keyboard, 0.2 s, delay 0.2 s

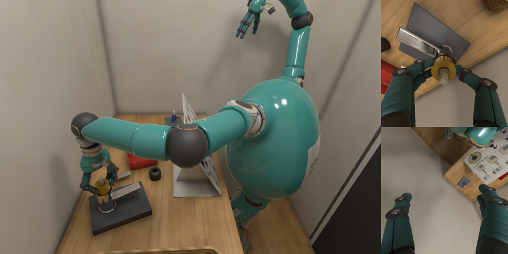R 279 168 1090, -16 98 13, -64 0 -77, 126, tips 0 -75 146, 12 74 147, -12 74 147. L -265 560 485, 0 100 0, -57 0 -82, 36, tips 0 27 145, 12 -26 146, -12 -27 146. Base. Camera 703, 3 55 84, 100 -5 0

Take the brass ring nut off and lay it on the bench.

L> q24 x15
